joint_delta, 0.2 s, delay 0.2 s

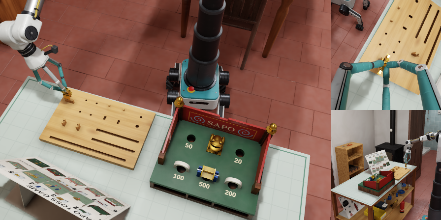R joints 56 69 -77 60 115 -68 -6, 491 -593 127, 10 39 -91, 97 -25 0, 3, tips 0 -11 199, 4 4 197, -5 4 197. Torso joints 535. Base. Camera 1247 -155 1241, -53 -2 -85, -7 100 2

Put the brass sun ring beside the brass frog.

R507513501526495497518512t500523491i490480492m508485494 B500500500
